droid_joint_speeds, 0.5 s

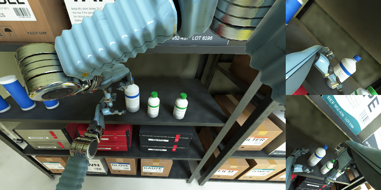R joints 129 18 -90 104 -107 99 -55, 456 129 258, 16 -8 -98, 95 -25 18, 72, tips 16 23 126, 16 156 127, 7 69 81, -9 63 72, -21 61 62. L joints -2 11 1 117 16 -23 81, 554 181 105, 58 -81 -8, -81 -58 -5, 108, tips 16 -22 126, 25 -156 128, 7 -155 127, -11 -156 122, -28 -155 103. Torso joints 436. Camera 121 10 494, 80 8 -60, 10 -99 0

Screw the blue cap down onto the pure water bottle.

[0.00, 0.00, 0.00, 0.00, 0.00, 0.00, 0.00, 0.33, 0.000, 0.000, 0.000, 0.000, 0.000, 0.000, 0.000, 0.000, 0.000, 0.000, 0.000, 0.000, 0.000, 0.000, 0.000, -0.07, 0.06, 0.03, 0.08, 0.05, -0.01, 0.01, 0.00, 0.000, 0.000, 0.000, 0.000, 0.000, 0.000, 0.000, 0.000, 0.000, 0.000, 0.000, 0.000, 0.001, 0.002, 0.002, 0.000]
